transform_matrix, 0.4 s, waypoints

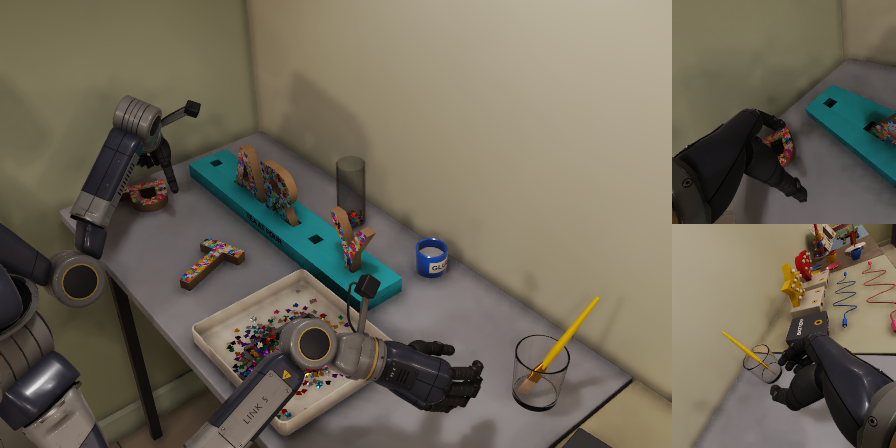R 607 -474 119, 88 5 -47, 4 -100 -4, 32, tips 15 23 124, 21 71 125, 4 70 125, -12 71 122, -28 73 109. L 566 296 93, 18 -2 -98, -28 -96 -3, 96, tips 15 12 123, 23 -101 126, 6 -106 125, -10 -40 66, -22 -40 59. Base. Camera -3 -948 926, 51 62 -59, 76 -65 -2
right matrix: 0.469 0.042 0.882 0.607 -0.015 -0.998 0.055 -0.474 0.883 -0.039 -0.468 0.119; gripper: 0.032; thumb: 0.015 0.023 0.124; index: 0.021 0.071 0.125; middle: 0.004 0.070 0.125; ring: -0.012 0.071 0.122; little: -0.028 0.073 0.109
left matrix: 0.944 -0.281 0.175 0.566 -0.282 -0.959 -0.019 0.296 0.174 -0.032 -0.984 0.093; gripper: 0.096; thumb: 0.015 0.012 0.123; index: 0.023 -0.101 0.126; middle: 0.006 -0.106 0.125; ring: -0.010 -0.040 0.066; little: -0.022 -0.040 0.059
base: 0.000 0.000 0.000

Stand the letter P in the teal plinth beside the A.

right matrix: 0.469 0.042 0.882 0.607 -0.013 -0.998 0.054 -0.473 0.883 -0.037 -0.468 0.119; gripper: 0.033; ring: -0.012 0.071 0.121; little: -0.027 0.072 0.110
left matrix: 0.932 -0.341 -0.124 0.544 -0.338 -0.940 0.046 0.358 -0.132 -0.001 -0.991 0.086; index: 0.024 -0.106 0.124
